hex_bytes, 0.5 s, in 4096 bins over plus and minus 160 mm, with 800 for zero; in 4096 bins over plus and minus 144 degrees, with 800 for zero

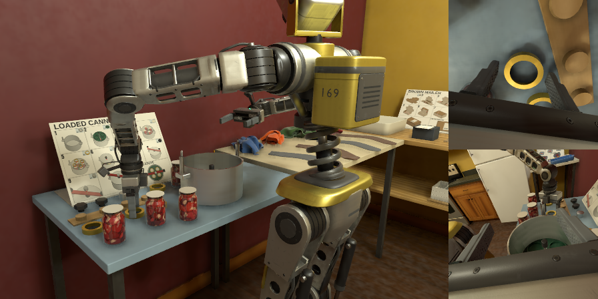R 38 209 1242, -58 13 -80, -81 0 59, 100. L -282 447 1007, 0 100 -1, -14 1 99, 75. Base. Camera 469, 0 24 97, 100 0 0

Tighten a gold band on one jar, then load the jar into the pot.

8008008008008008001667FE8038637FA800800526800800800
